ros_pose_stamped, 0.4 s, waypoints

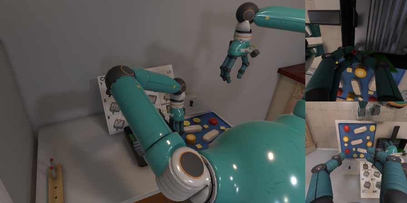R 321 -188 359, 0 0 -100, 0 100 0, 50, tips 0 -34 146, 12 33 147, -12 33 147. L 390 23 80, -17 9 -98, 98 -7 -18, 0, tips 0 7 143, 12 -14 148, -12 4 141. Base. Camera -214 461 712, 75 -40 -52, -47 -88 0
right_pose: {position: {x: 0.3206, y: -0.1880, z: 0.3591}, orientation: {x: 0.001, y: 1.000, z: 0.001, w: 0.000}}
right_gripper: {position: 0.0499}
right_thumb: {thumb_x: 0.0000, thumb_y: -0.0342, thumb_z: 0.1457}
right_index: {index_x: 0.0115, index_y: 0.0328, index_z: 0.1468}
right_middle: {middle_x: -0.0115, middle_y: 0.0328, middle_z: 0.1468}
left_pose: {position: {x: 0.3896, y: 0.0233, z: 0.0805}, orientation: {x: -0.731, y: -0.675, z: 0.032, w: 0.092}}
left_gripper: {position: 0.0000}
left_thumb: {thumb_x: 0.0000, thumb_y: 0.0069, thumb_z: 0.1427}
left_index: {index_x: 0.0115, index_y: -0.0144, index_z: 0.1475}
left_middle: {middle_x: -0.0115, middle_y: 0.0037, middle_z: 0.1412}
base: {forward: 0.0000, left: 0.0000, turn_left: 0.000}

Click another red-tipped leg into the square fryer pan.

right_pose: {position: {x: 0.3206, y: -0.1881, z: 0.3589}, orientation: {x: 0.001, y: 1.000, z: 0.001, w: 0.000}}
right_gripper: {position: 0.0501}
right_thumb: {thumb_x: 0.0000, thumb_y: -0.0340, thumb_z: 0.1457}
right_index: {index_x: 0.0115, index_y: 0.0332, index_z: 0.1469}
right_middle: {middle_x: -0.0115, middle_y: 0.0332, middle_z: 0.1469}
left_pose: {position: {x: 0.3889, y: 0.0210, z: 0.0780}, orientation: {x: -0.731, y: -0.675, z: 0.032, w: 0.092}}
left_thumb: {thumb_x: 0.0000, thumb_y: -0.0167, thumb_z: 0.1283}
left_index: {index_x: 0.0115, index_y: 0.0134, index_z: 0.1343}
left_middle: {middle_x: -0.0115, middle_y: 0.0146, middle_z: 0.1341}
